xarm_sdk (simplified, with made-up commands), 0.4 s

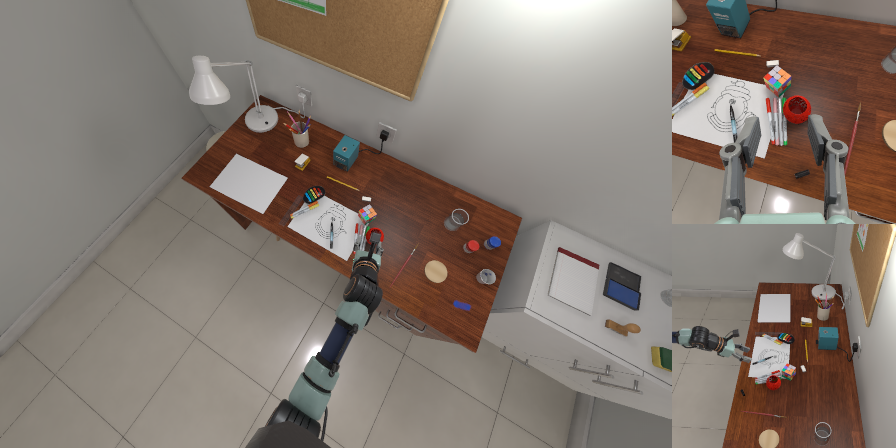R 495 50 994, 72 21 -66, 28 -96 0, 50. Base. Camera 248 28 1745, 31 18 -93, 50 -86 0
arm.set_servo_cartesian([494.6, 49.9, 994.5, -179.9, -48.4, 15.9])
arm.set_gripper_position(441)
base.move(0.0, 0.0, 0.0)

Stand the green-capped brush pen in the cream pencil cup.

arm.set_servo_cartesian([494.6, 49.9, 949.5, -179.9, -48.4, 15.9])
arm.set_gripper_position(414)
